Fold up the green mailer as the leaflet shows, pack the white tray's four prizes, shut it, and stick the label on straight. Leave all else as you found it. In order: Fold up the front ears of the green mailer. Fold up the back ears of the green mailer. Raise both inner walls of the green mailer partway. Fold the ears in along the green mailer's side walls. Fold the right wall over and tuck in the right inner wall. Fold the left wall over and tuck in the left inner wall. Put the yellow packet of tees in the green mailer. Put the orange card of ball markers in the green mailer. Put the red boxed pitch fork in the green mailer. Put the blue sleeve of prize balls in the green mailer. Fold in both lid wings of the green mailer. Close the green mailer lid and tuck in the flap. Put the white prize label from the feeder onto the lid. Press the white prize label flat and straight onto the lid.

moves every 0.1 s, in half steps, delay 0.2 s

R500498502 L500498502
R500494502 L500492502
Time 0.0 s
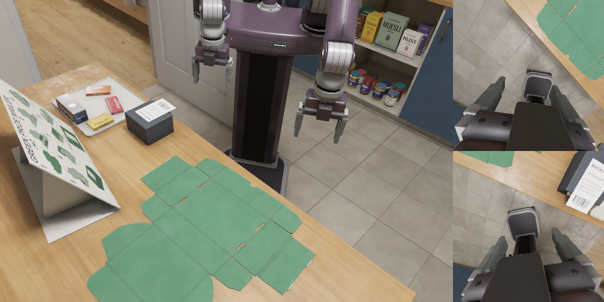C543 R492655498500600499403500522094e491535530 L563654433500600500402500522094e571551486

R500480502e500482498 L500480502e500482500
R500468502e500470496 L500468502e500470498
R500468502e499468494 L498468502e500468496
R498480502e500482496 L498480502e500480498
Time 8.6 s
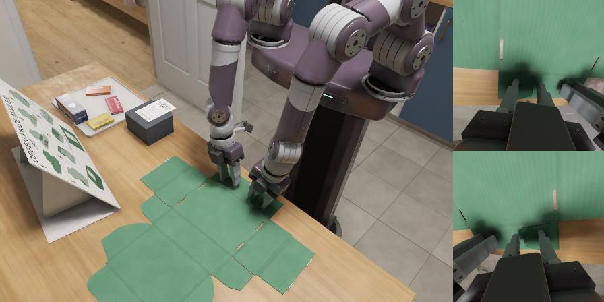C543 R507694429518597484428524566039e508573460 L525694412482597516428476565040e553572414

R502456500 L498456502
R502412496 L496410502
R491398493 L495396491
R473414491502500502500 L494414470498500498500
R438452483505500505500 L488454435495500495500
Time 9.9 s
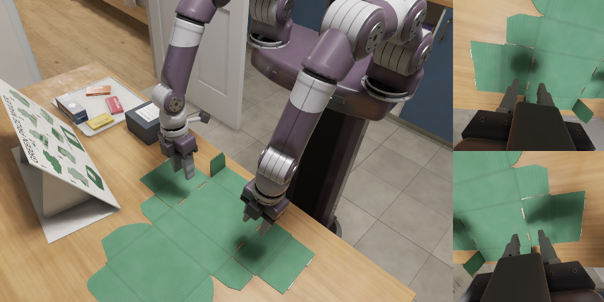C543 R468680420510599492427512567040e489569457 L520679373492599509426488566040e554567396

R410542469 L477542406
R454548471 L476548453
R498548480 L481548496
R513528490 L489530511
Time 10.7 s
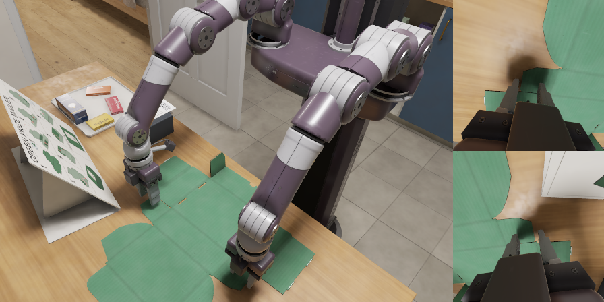C543 R450694412507600494426509567040e482590453 L513694354494600506425491566040e552589389

hold
hold
hold
hold
R502496504
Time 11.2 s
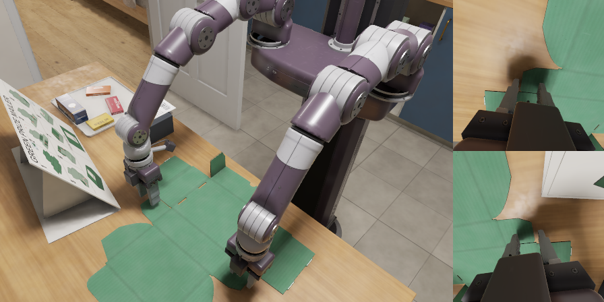C543 R450694412507600494426509567040e482590453 L513694354494600506425491566040e552589389

L502496502
hold
hold
hold
R502506500 L503504506
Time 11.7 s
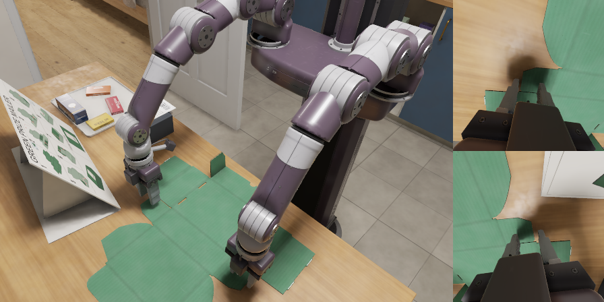C543 R450694412507600494426509567040e482590453 L513693354494600506425491566040e552589389

R504514498500498500500 L505510507
R506514497 L503514508
R506510497 L499512506
R509506495 L493506509
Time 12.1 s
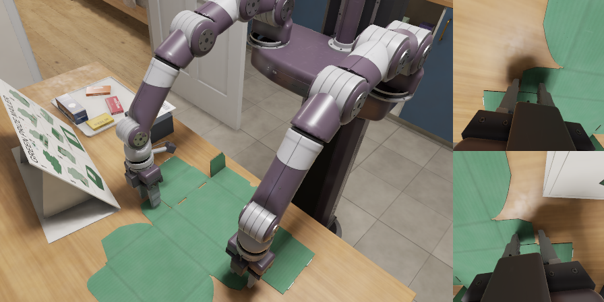C543 R451696411507600494426509567040e482592453 L514696355494600506425491566040e551590389

R513502492 L491502511
R511502493 L493500509
L498498504
R508490497 L498488504502500502500
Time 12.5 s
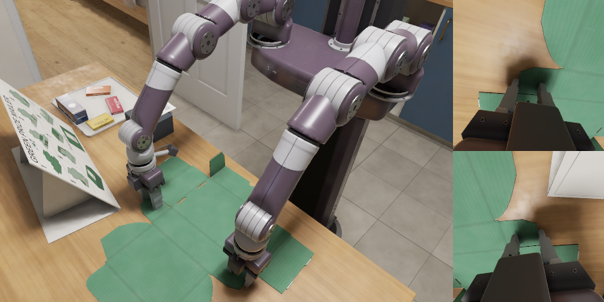C543 R452697410506600494426508567042e483593452 L512697356494600505425492566042e550592390

R509478495496500497500 L497474506502500504500
R513458490493500493500 L491456511505500507500
R521446487493500491500 L486446518507500509500
R530446480491500489500 L477446525509500509500
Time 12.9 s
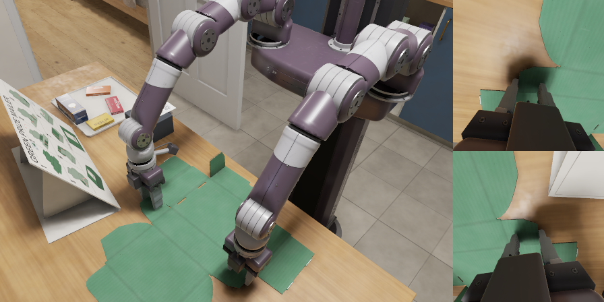C543 R452692409507599493426510567043e483589453 L512692356492599507426490566042e551586390

R533452474491500489500 L471452528509500509500
R535458470493500491500 L465458530509500509500
R540466467493500491500 L462468535509500509500
R544478464493500493500 L460480539507500507500
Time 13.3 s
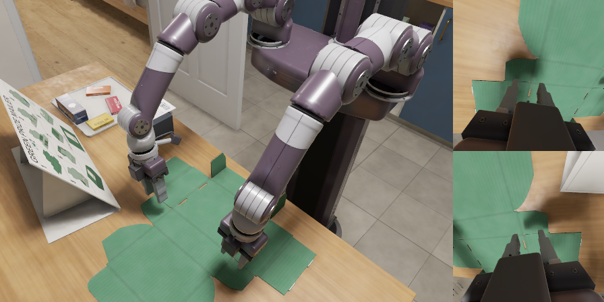C543 R459682404514598487427519566040e485581452 L505682362486598512426481565040e550579392

R546492462495498495500 L459490541505500505500
R546504462 L458502539
R540518467 L462518535
R529544476 L473544525
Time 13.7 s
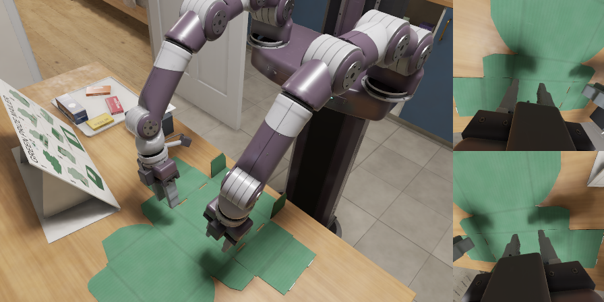C543 R468680395517597484427524565040e490581448 L496680370482597516427476564040e546579397

R519564488 L486564516
R509560495 L495560509
R502540500 L500542504
R500518502498502500500 L502520502
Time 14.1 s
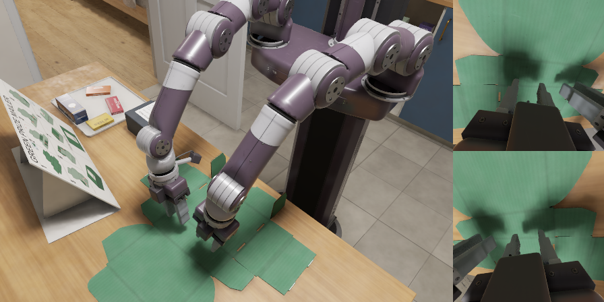C543 R472692391518597485427524565040e492591445 L492691374483597516427476564040e543590398

R500504504
hold
R502498502
hold
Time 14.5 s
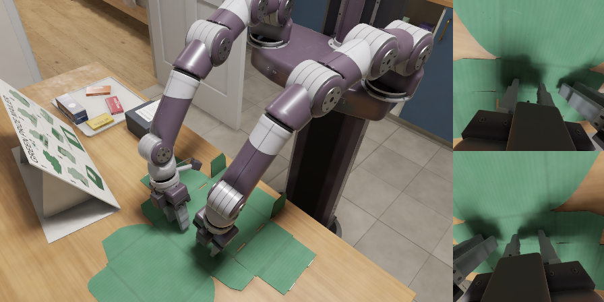C543 R472694392518597484428524565040e491593445 L492694374482597516427476564040e543592398

hold
hold
R473476527505500505500 L531478476496500497500
R444458553509500511500 L562460448491500491500
R431464565509500511500 L577464434491500489500
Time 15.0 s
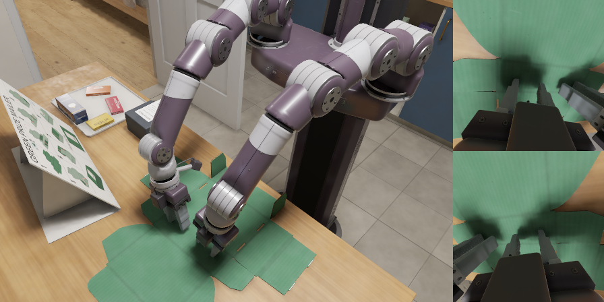C543 R472694392517597484428523565040e491591446 L493694374483597516427477565040e544590397

R428482569509500509500 L580480432491500489500
R424492572509500509500 L582490430491500489500
R429496565509500509500 L575496435491500489500
R466518534507500507500 L540518467
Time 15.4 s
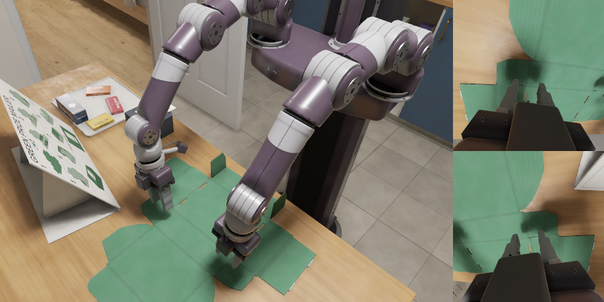C543 R456688406510599490427514566040e484585452 L509688359489599509426486566040e551583390

R502538502 L504536502
R511528493 L491530511
R506508497
hold
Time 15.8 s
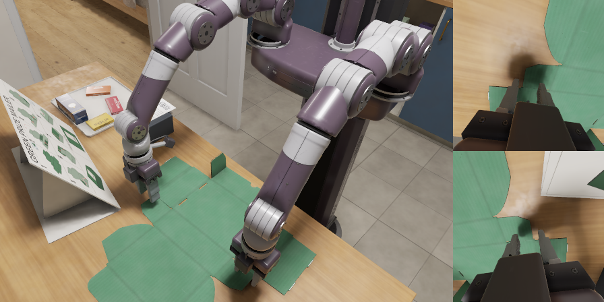C543 R451693411507600494426509567040e482590453 L515693354493600506425491566040e552588389

hold
hold
hold
hold
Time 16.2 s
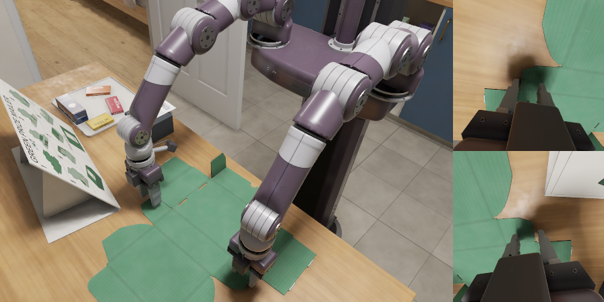C543 R451693411506600494426509567040e482590453 L515693354493600506425491566040e552588389

R498508500 L502508498
R498516498 L502518496
R500516498 L502520496
R502514500 L500514498
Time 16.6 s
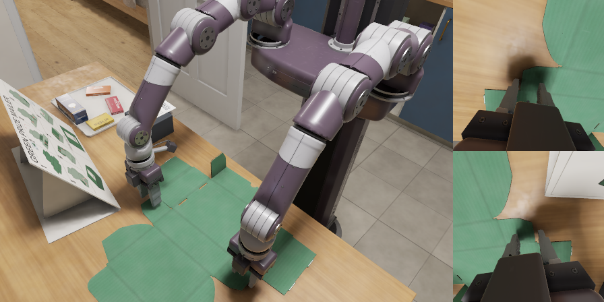C543 R451695411506600494426509567040e482592453 L515695354493600506425491566040e552590389

R504510502 L500508502
R504508502 L500506502
L500508502
hold
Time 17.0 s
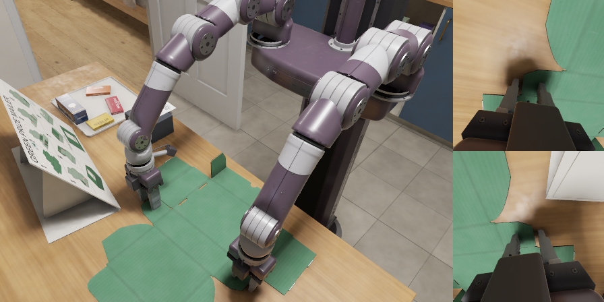C543 R450697410506600494426508567040e482594452 L514697353493600505425491566040e552593388

hold
hold
hold
hold
hold
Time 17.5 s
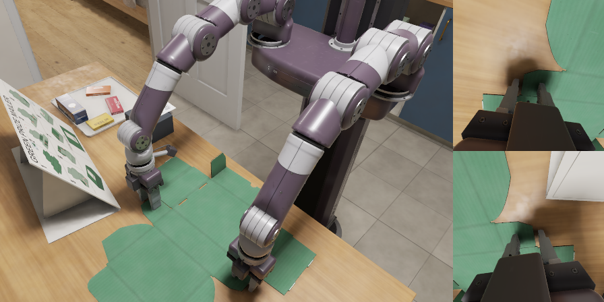C543 R450697410505600494426508567040e482594452 L514697353494600505425492566040e552593389

R506506499 L498506504
R508506497 L495504507
R513504492 L491504511
R517504490 L488502514
R513504492 L491502511
hold
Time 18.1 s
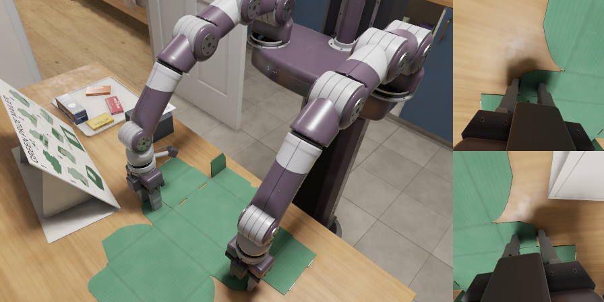C543 R452697409505600495426507567041e483594451 L513697354494600505425492566041e551593389

hold
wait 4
R508492497498498496500 L499490506502500502500
R510478497495498495500 L497476506504500503500
R511458493493500493500 L491458509507500505500
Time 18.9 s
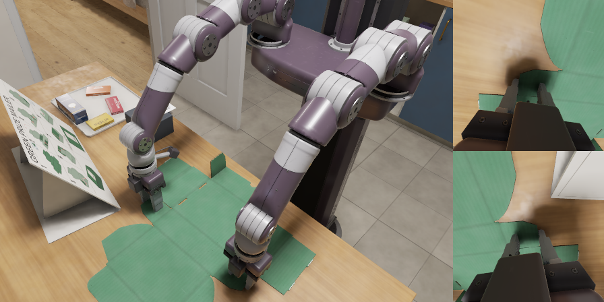C543 R452697409506600495426508567042e483594451 L513697355494600505425492566042e551592390

R519446488493500491500 L486446518507500509500
R528444481493500489500 L477444525507500509500
R535452474491500489500 L472452532509500509500
R539462469491500491500 L464462535509500509500
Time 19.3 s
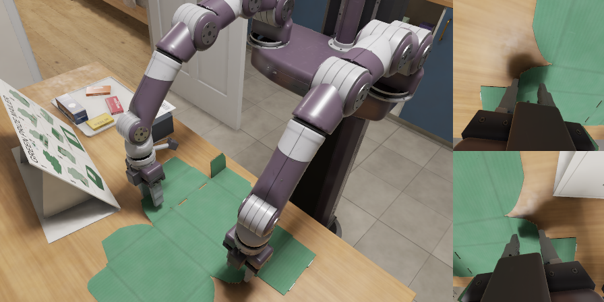C543 R455686406511599491426514566041e484585452 L510686357489599509426486565041e552583390

R540468465493500491500 L460470537509500509500
R546480462493500491500 L458480539507500507500
R546490462 L459492541505500505500
R546504464498500496500 L459504541
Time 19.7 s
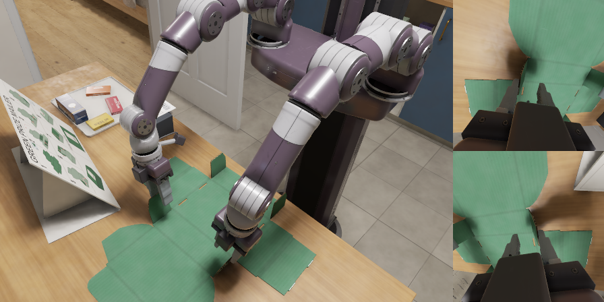C543 R463680398517597485428522565040e487581450 L501680364484598514427478564040e549579394

R540518467 L462518537502500502500
R529544476 L473544525
R518564486 L484564516
R509560495498500500500 L493560509
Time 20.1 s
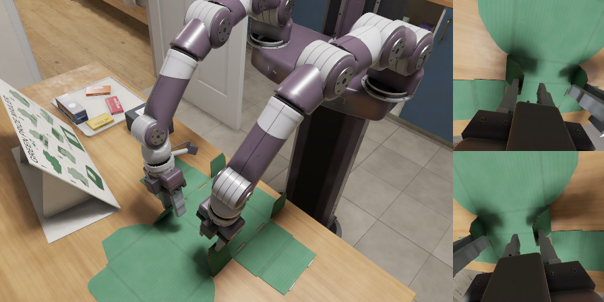C543 R472685391518597485428524565040e492586446 L493685372483597516427477564040e544585397

R502542500 L500542502
R500520504 L504520502
hold
hold
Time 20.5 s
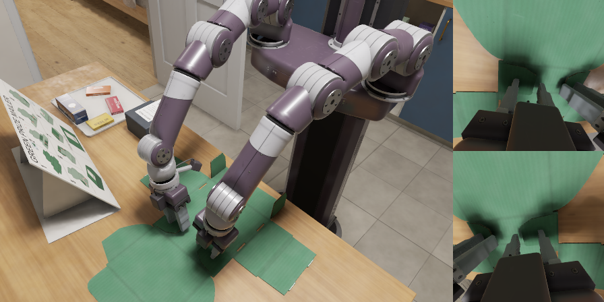C543 R473694390518597484428524565040e492594445 L492694373482597516427476564040e543593397

L502502502
R502502504
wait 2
R504458502 L500456502
R506414503 L501412506
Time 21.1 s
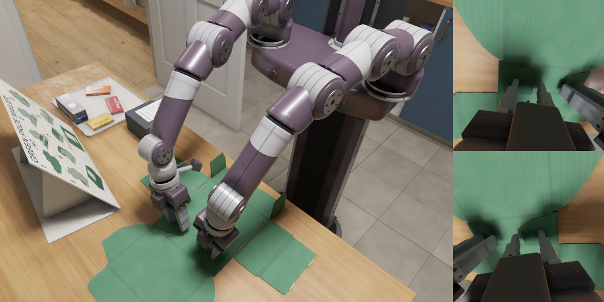C543 R473694390518597484428524565040e492594445 L492694373482597516427476564040e543593397

R508394513 L513394510
R512408535502500502500e503454510 L532408516498500498500e515402508
R512446567507500505500 L563448521495500495500
R512486597507500507506 L593488523495500493506
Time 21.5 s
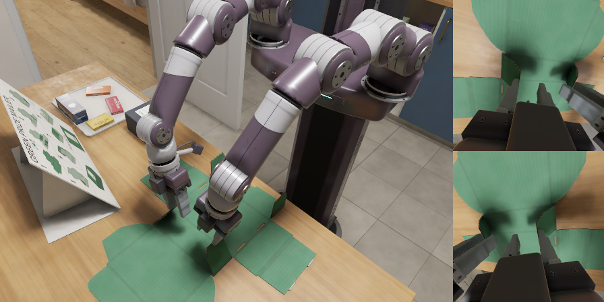C543 R474676393518597484428524565040e494577448 L495676374482597515427477564040e546573399

R503510606507500507500 L607510515495500491500
R489518606509498507511 L607516501493500489511
R472524604511498509500 L605524483493500489500
R458530600511500509503 L603528469493502489503
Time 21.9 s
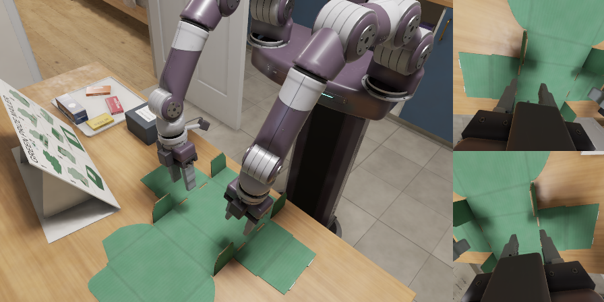C543 R474676414512599488427517566057e495567458 L516676377488599510425484565057e553563399

R445532591509500507500 L597530456
R435532582 L588530447495500495500
R431532577 L583534440
R433534566 L573534441
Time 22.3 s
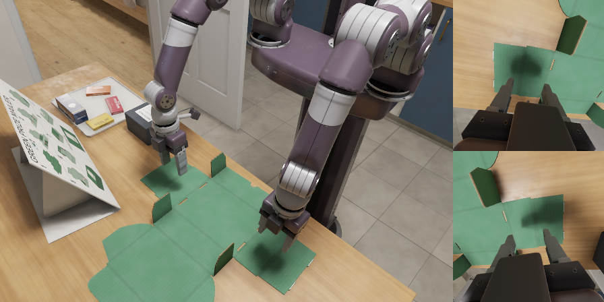C543 R463683433508599493426510566060e488569465 L536683368493600506425490566060e561565391

R464542537 L541540469
R499546506 L506546499
R509530495 L493530509
hold
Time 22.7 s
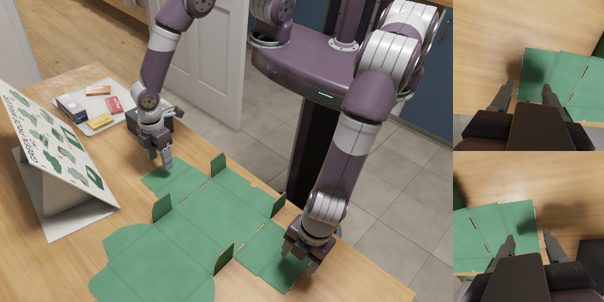C543 R455692441508600494426510566060e481577469 L545692361494600506425491566060e565573385

hold
L502498502
hold
hold
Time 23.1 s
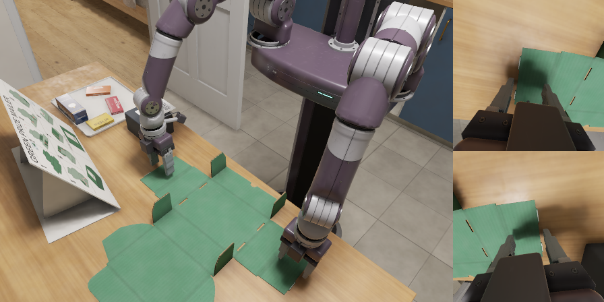C543 R455693441507600494426509566060e481578468 L544693361494600506425492566060e565574385

hold
hold
hold
R502508502 L500508500
R502516502 L498516500
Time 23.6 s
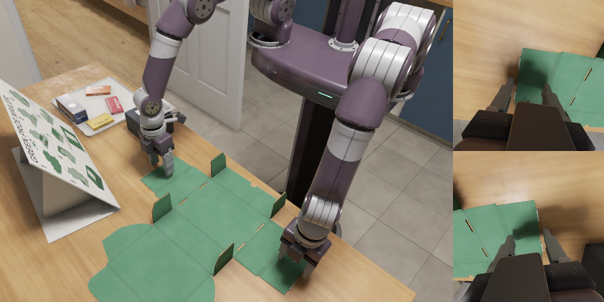C543 R455693441507600494426509566060e481578468 L544693361494600506425492566060e565574385

R502516500 L496518502
R504512498 L497514504
R511508495 L491506509
R517504490 L488502516
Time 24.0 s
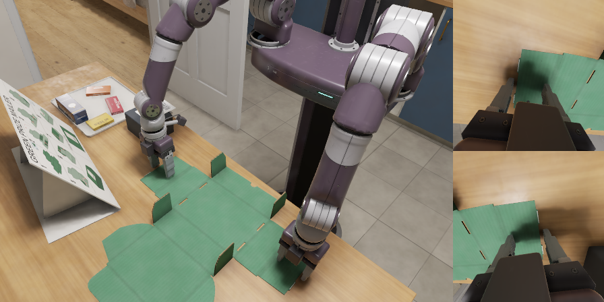C543 R455697441507600494426509566060e481581467 L543697361494600506425492566060e564577385

R515504490 L489502511
hold
hold
hold
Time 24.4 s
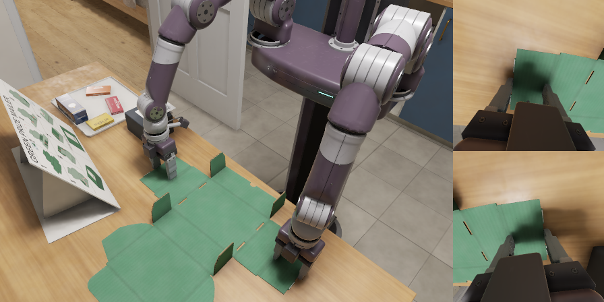C543 R457697440506600495426507567063e482581466 L542697363495600504425493565062e562577386

hold
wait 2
R507492495 L497490506
R509480493 L495478507
R513466492 L491464511
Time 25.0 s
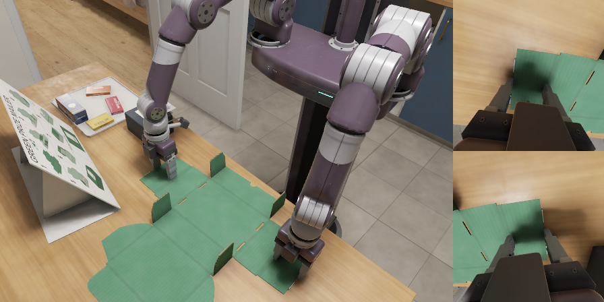C543 R457697439505600495426507567063e482580466 L542697363495600504425493566063e562576386

R521456489498500498507 L488456518502502504507
R528454483 L481454524
R528462483 L479464525
R502496504 L504496502504500502500
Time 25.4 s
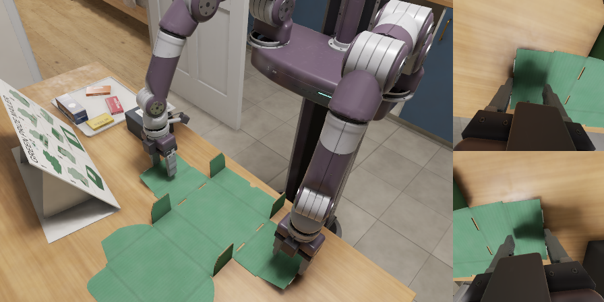C543 R458689438504600495426506567063e485572466 L541689364495600504425494566063e562568389

R475528527 L532526478
R471542526 L529540474
R488540514 L515540488
R501530506 L504532502
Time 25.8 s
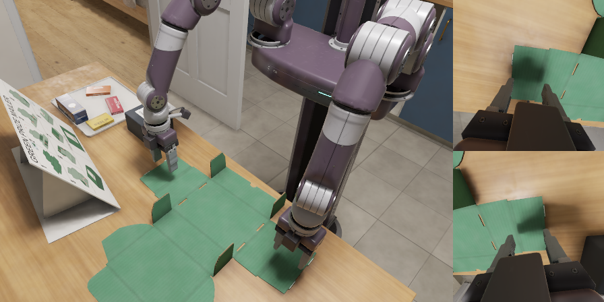C543 R456690440506600495426508567060e482576468 L543690362494600505425492566060e564572386

R504518502 L499520506
R511508493 L493508511
R516498486 L486498514
R517482488498500498500 L486480514502500502500
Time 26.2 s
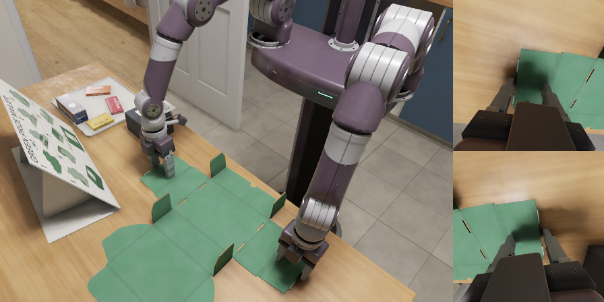C543 R456696440507600494426509566060e481580467 L543696362494600506425492566060e563576385

R519464488495500495500 L486462516505500505500
R526442481493500491500 L479442525507500509500
R533426476490500487500 L473428529512500513500
R539424471490500487500 L466426536511500511500
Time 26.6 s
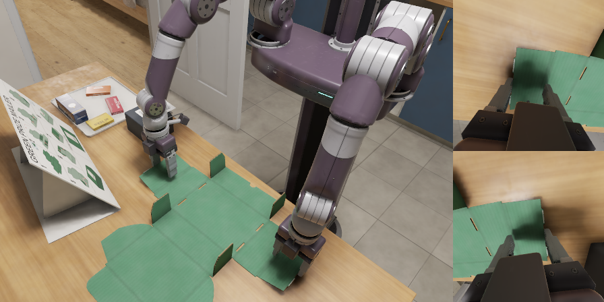C543 R458690438507600493426510567064e484573467 L541690364493600506425491566064e563569388

R540426467493500491500 L462424537509500509500
R548432462493500493500 L457430541
R553438455493500493500 L451438546507500505500
R559450451 L444452551507502505500
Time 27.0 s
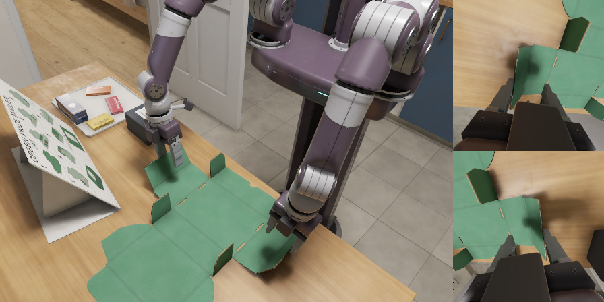C543 R465674431513598488427518566061e490561467 L533674370487598511426482565060e563557395

R562464446497498494500 L440464556505502505500
R566480444 L436478558502500504500
R560486448 L442486553
R526474481500500500500 L476476521500500500500
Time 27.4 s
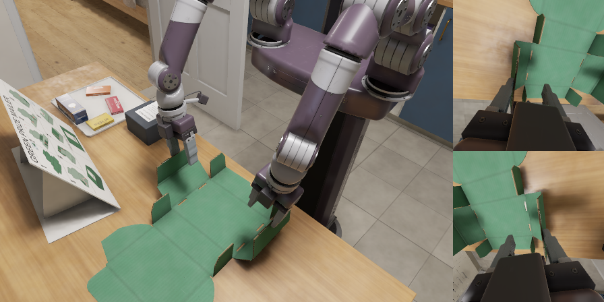C543 R478665420516598486427521565060e498556463 L521665382484598514427479565060e558552403

R491462511498496502505 L515462492498506498507
R495476507492470503500 L538470497494530499500
R515500490487444506505 L546490517488558499507
R526516479483432506500 L546504527486572498500
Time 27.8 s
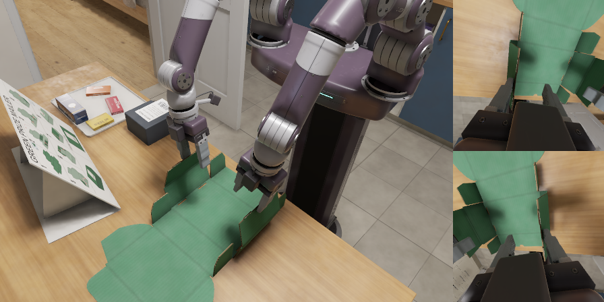C543 R482659417516598486424521562065e501553464 L518659385486598513429480568067e559547407

R527518477483430506505 L544508527485574496506
R525518477481430506500 L542510527485574496500
R527522477479430507503 L540514529486574498505
R531530472477432507500 L536524534490574497500
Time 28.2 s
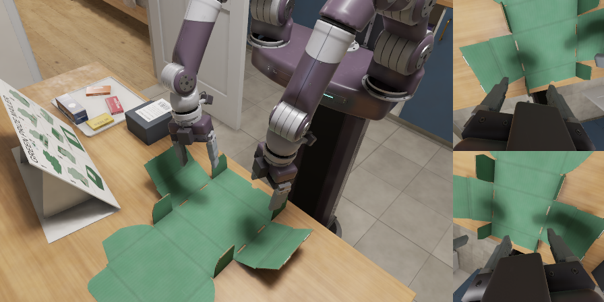C543 R487663412519597483403522514076e502557461 L527660390493599508473490596080e561544411

R532540466473434507503 L534534534492574497505
R532546462470434506500 L530538533494574497500
R532548464470436506500 L526544533496570497503
R534552464472444505500 L522556530496560497500
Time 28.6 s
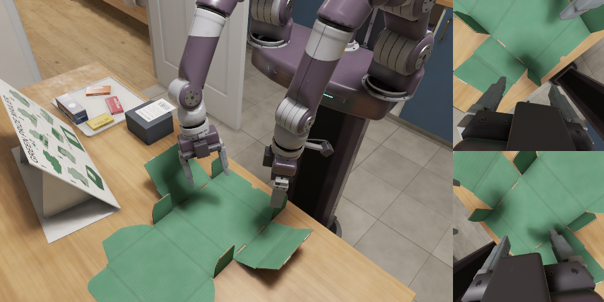C543 R493670405524594477409514461082e503566458 L535667397497600503529498596090e559546413

R540558461476454503500 L519570522496546498500
R547566456484472500500 L510588513498526500500
R551568456490486497503 L505596507
R533544472494496499500 L504562502
